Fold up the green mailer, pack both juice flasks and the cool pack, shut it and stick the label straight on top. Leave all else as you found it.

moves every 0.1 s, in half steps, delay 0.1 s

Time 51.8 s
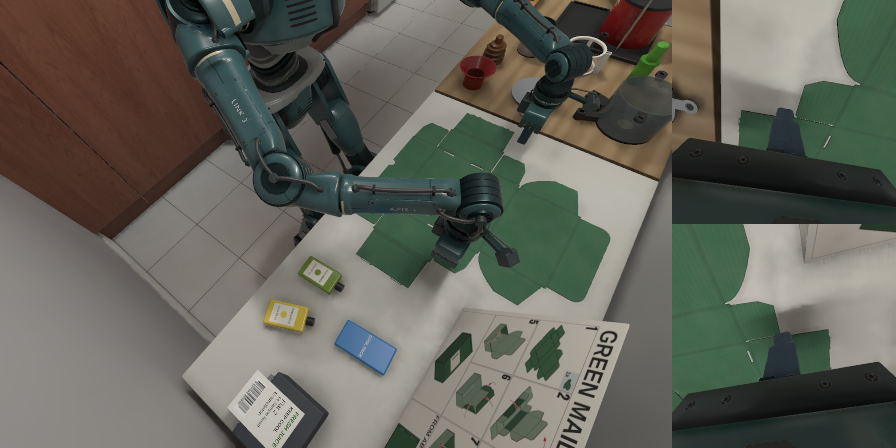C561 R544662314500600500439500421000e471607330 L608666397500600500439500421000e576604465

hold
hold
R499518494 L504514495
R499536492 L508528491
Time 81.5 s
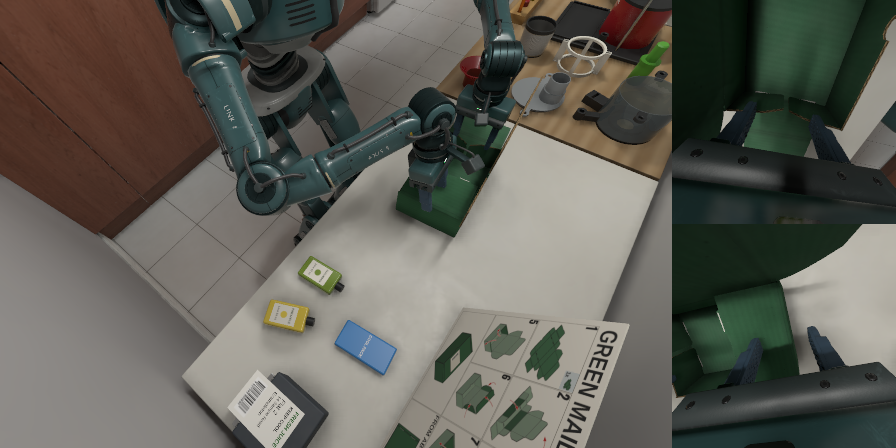C561 R542653347519597486444500417065e463612329 L573658393501600499419501559070e578601468

R515548497485502477500e475520502
R512544492487502479500
R508530494493500486500
hold
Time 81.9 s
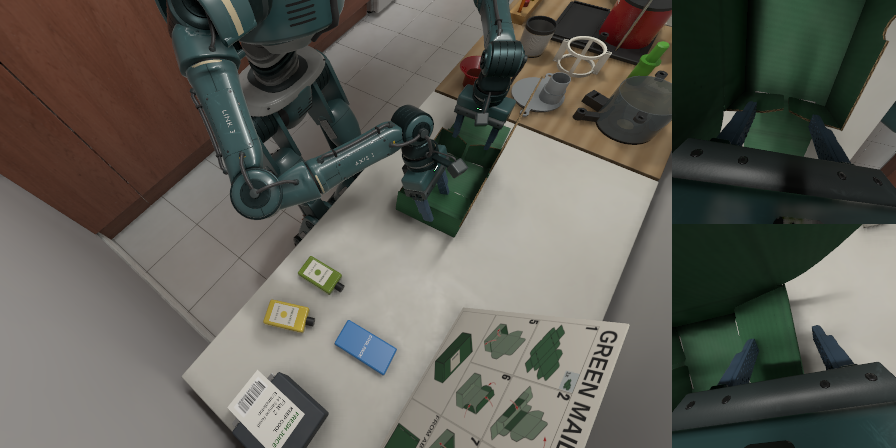C561 R544662346534591477444500417072e458616330 L573658393501600499419501559070e578601468

hold
R501504498499500502500
hold
hold
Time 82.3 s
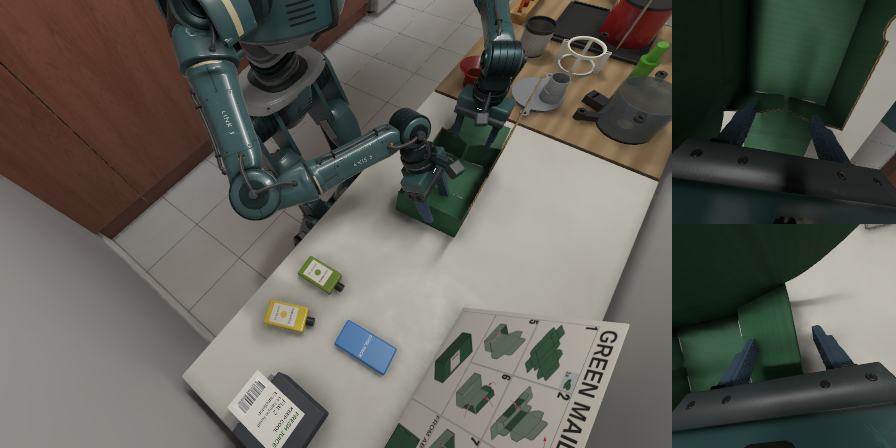C561 R545663346535591476444500417072e457617330 L573658393501600499419501559070e578601468

R502520491494500492460 L497522503
R503538484490500487460 L497518503
R497544482493500489460
R494538482498500496460
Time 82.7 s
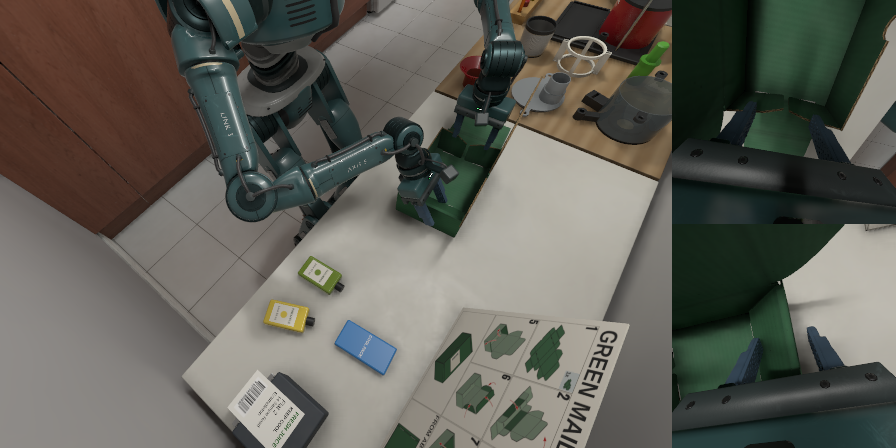C561 R545667344541587473444500417055e455619330 L573658393501600499419501559071e578601468

R495530488500502500460
R496520492499502502460
hold
hold
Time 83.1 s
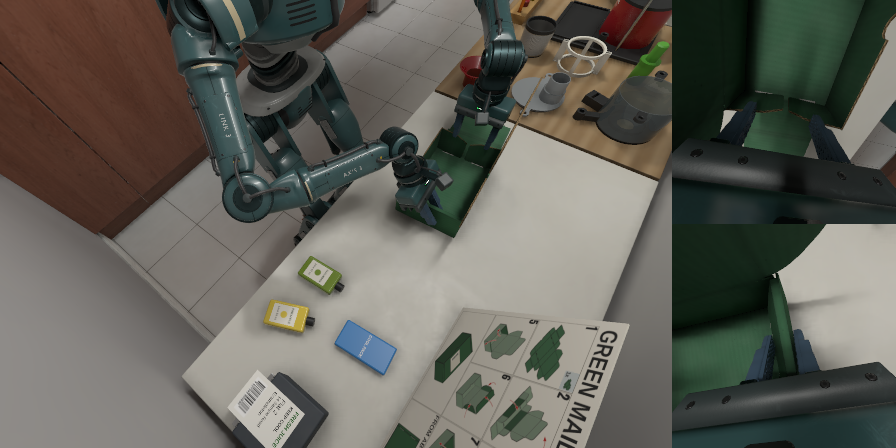C561 R545671344543586473444502417025e452620331 L573658393501600499419501559071e578601468

hold
R492512485
hold
R492510485
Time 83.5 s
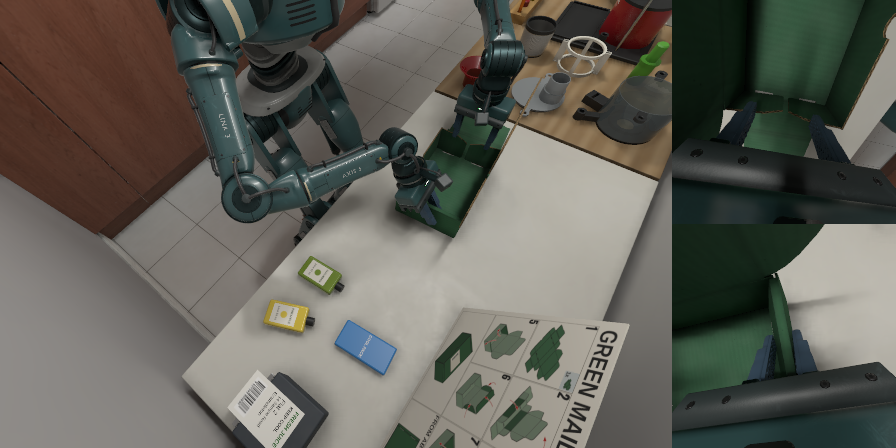C561 R545671344544586474444503417023e452620331 L573658393501600499419501559071e578601468

hold
hold
hold
hold
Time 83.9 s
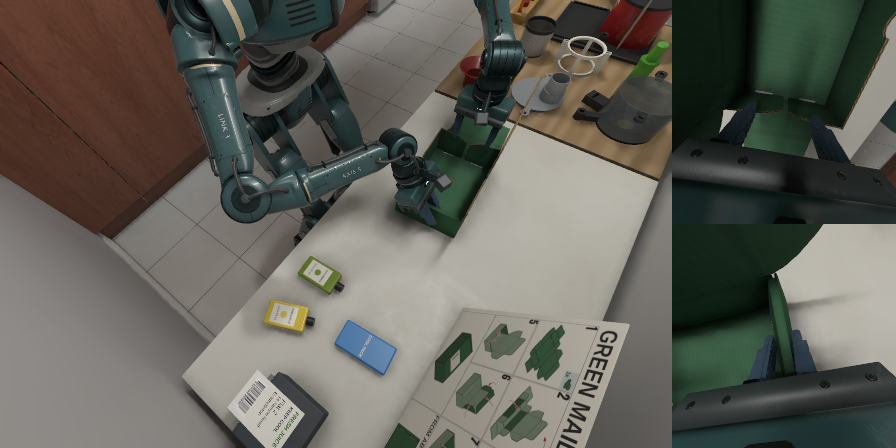C561 R544671344544586474444503417022e451620331 L573658393501600499419501559071e578601468

hold
R498510493
R501508498
hold
R501508498
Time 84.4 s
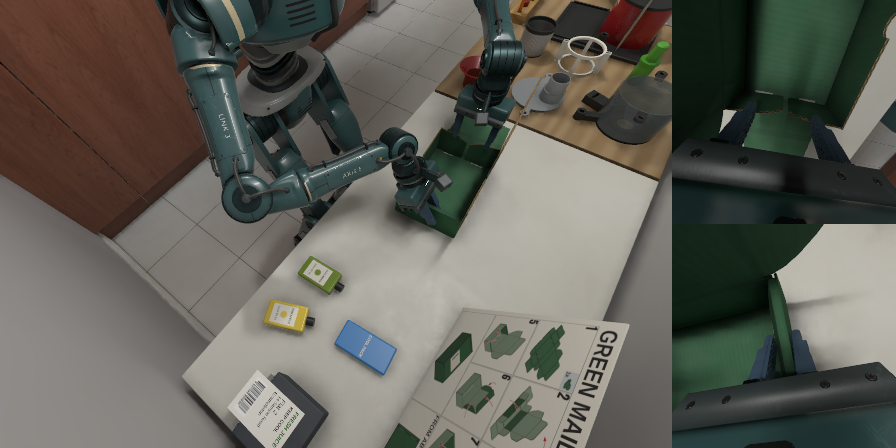C561 R544671344543586473444502417022e452620331 L573658393501600499419501559071e578601468

hold
hold
hold
R501506498
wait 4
R503504500
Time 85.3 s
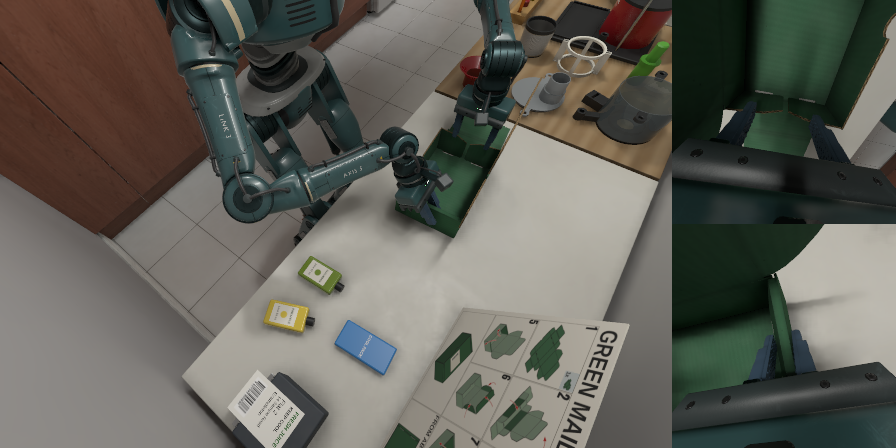C561 R544671344542586473443502418021e452620331 L573658393501600499419501559071e578601468

hold
hold
hold
R501516498497500503506
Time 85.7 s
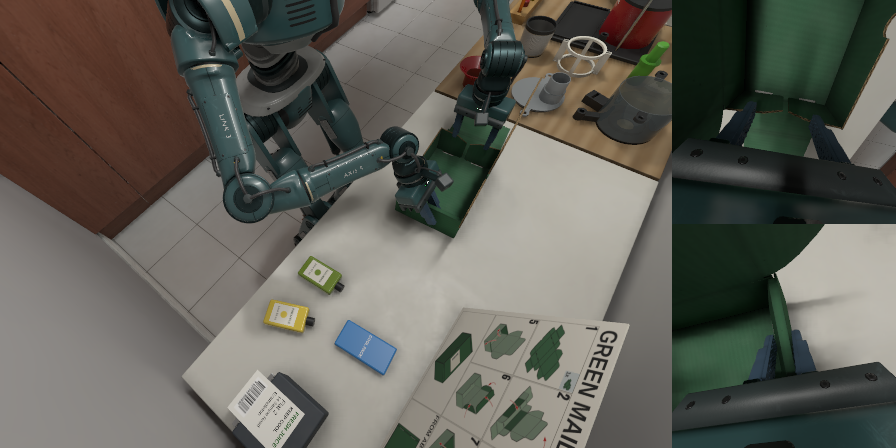C561 R544671344542586473443501418021e452620331 L573658393501600499419501559071e578601468

R501528498
R501538498
R500544500500500503506
R500546500
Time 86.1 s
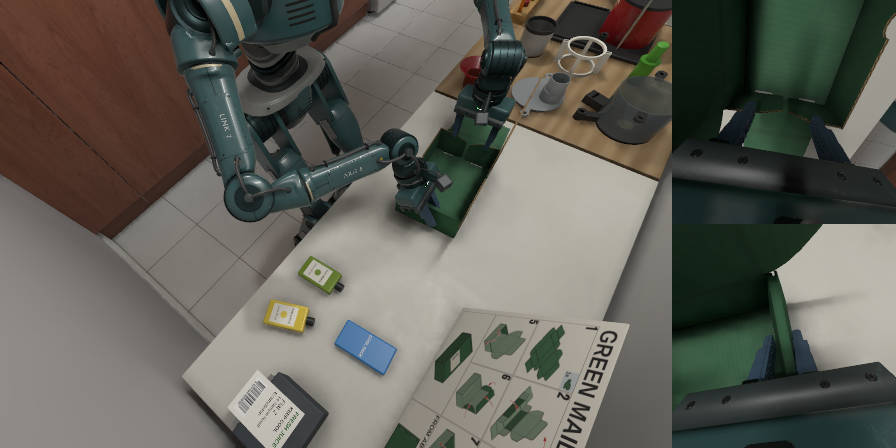C561 R545673344543586472444501417023e453621332 L573658393500600499419501559071e578601468

R499546502499500504506
R497546500
hold
R498544499500500503500
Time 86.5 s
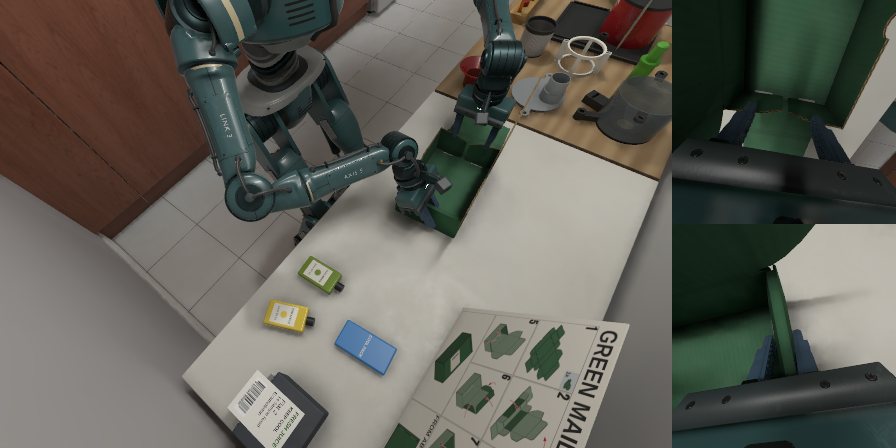C561 R545674344542586472444501417024e453622332 L573658393500600499419501559071e578601468

hold
hold
R500544500
R500546500
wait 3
R498524499499500502490 L502516501
R498504499e501494496 L502512501
R500494500
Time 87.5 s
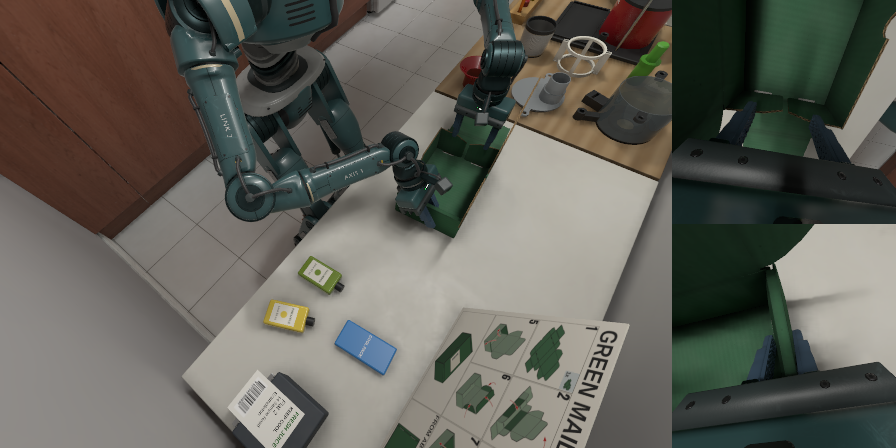C561 R545674344542587472444501417024e453622332 L573658393500600499419500559071e578601468

R500488500 L500512503502500501500
R501488498
hold
L500512500
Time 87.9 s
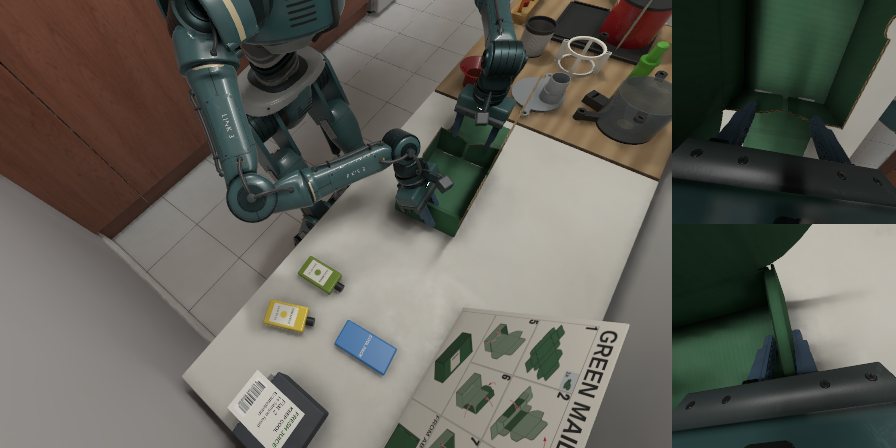C561 R544673344540587472443500418022e453621332 L573658393500600500419500559071e578601468

hold
hold
hold
R502496501500498497490
hold
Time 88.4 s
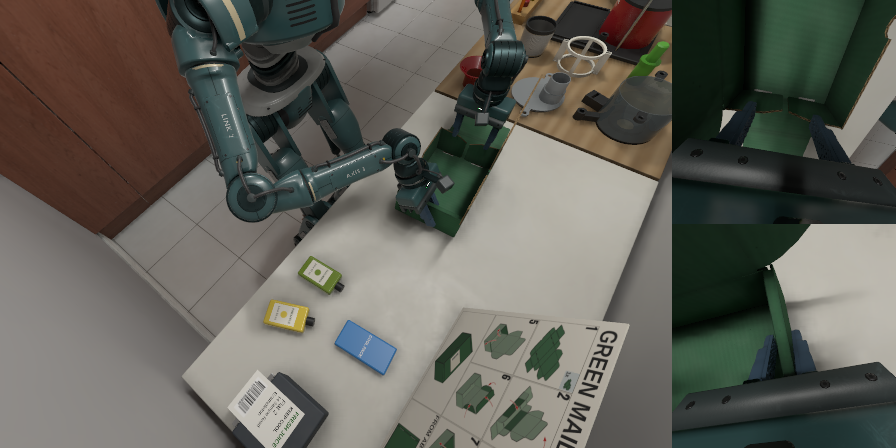C561 R544673344540587472443500418021e453621332 L573658393500600500419500559071e578600468

R503496500
R503496500
hold
hold
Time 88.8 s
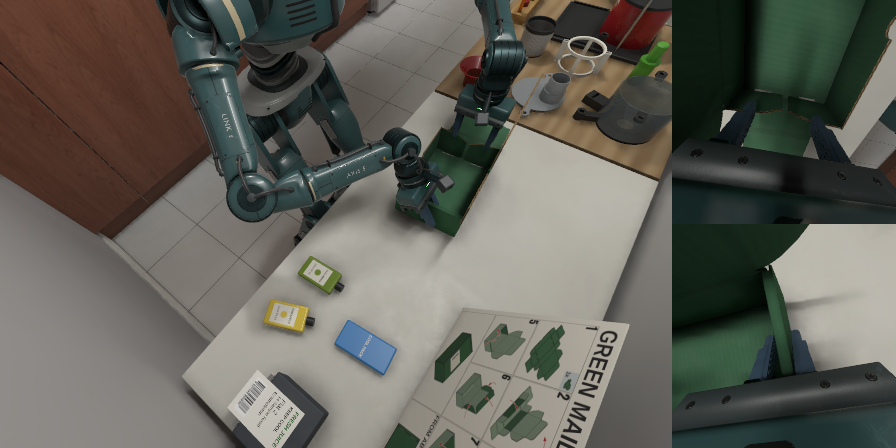C561 R544672344540587471443499418020e454620332 L573658393500600500419500559071e578600468

hold
R503506503500498497506
R503516503
R502524501
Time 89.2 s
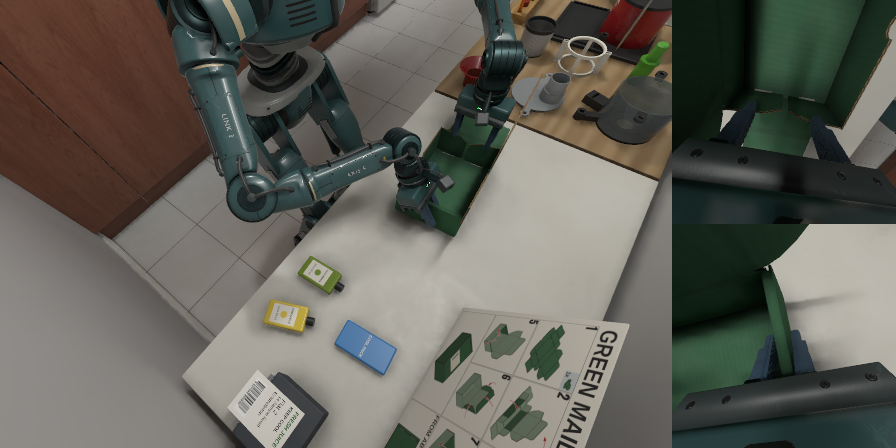C561 R544673343540587472443499418020e454620332 L573658393500600500419500559071e578600468

R502526501
R502532501
R502540501
R502544501498500499500
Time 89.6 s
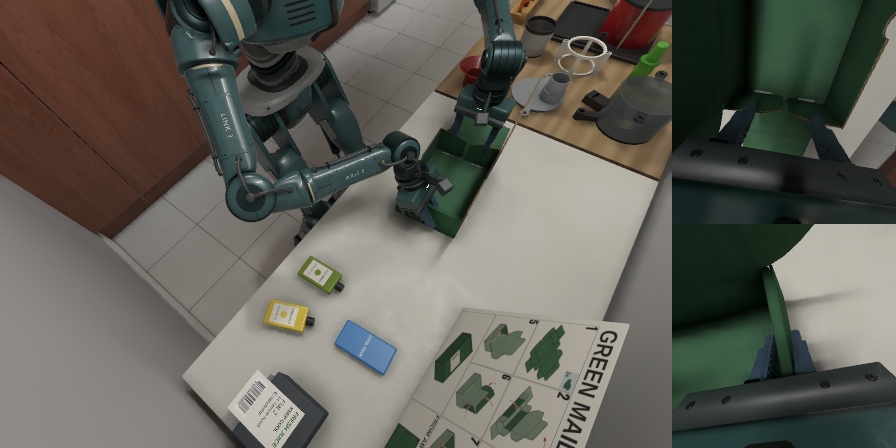C561 R544674343541587472443500418020e453621332 L573658393500600499419500559072e578601468

R500546503498500499506
hold
hold
L502512501
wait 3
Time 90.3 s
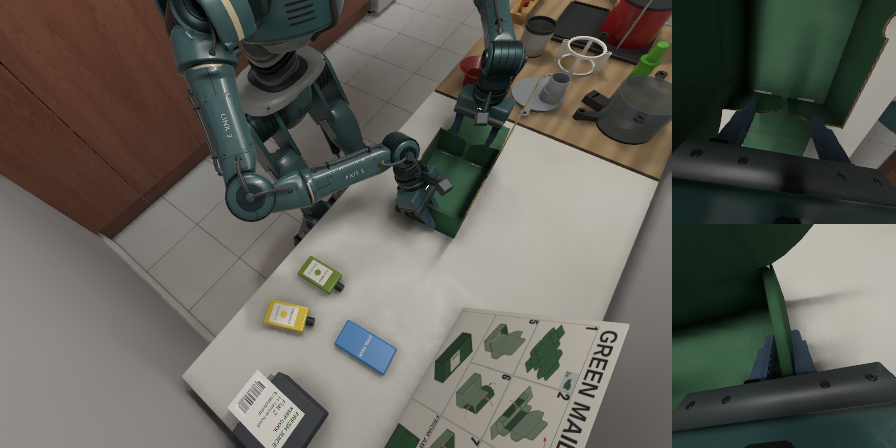C561 R545674343541587472444500417020e453621332 L573658393500600499419500559072e578601468

hold
R498524499504500508490
R495506496510500516500
R497506495513500521500
R497510495512500523491
